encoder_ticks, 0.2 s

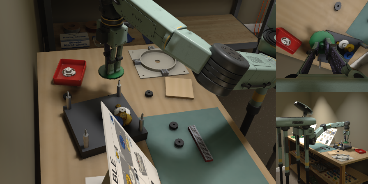R joints -34 111 79 92 68 99 91, 714 -143 140, 0 0 -100, -44 90 0, 18. Torso joints 579. Base. Camera 880 662 703, -24 -74 -63, -96 25 7
1665,3311,2945,3096,2821,3180,3086,18,579,0,0,2048

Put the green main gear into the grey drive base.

1612,3301,2940,3079,2836,3195,3156,0,579,0,0,2048
